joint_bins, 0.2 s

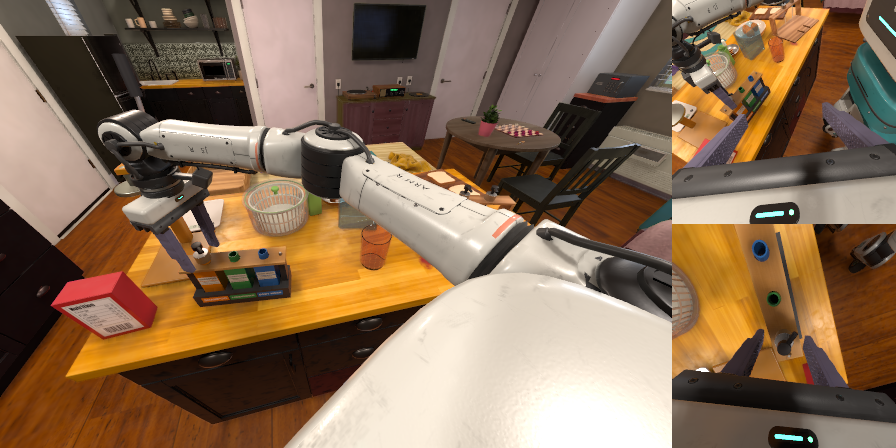R joints 93 6 -86 50 -90 95 -169, 590 -64 157, 0 0 -100, -53 85 0, 67. L joints 66 61 -33 117 -57 85 -30, 368 136 340, 2 -75 -66, -100 0 -3, 128. Torso joints 386. Base. Head -42 40. Camera 133 -57 531, 57 -52 -64, -67 -74 0

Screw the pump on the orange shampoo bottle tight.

128 128 128 128 128 128 123 54 128 128 128 128 128 128 128 255 128 128 128 128 128 128
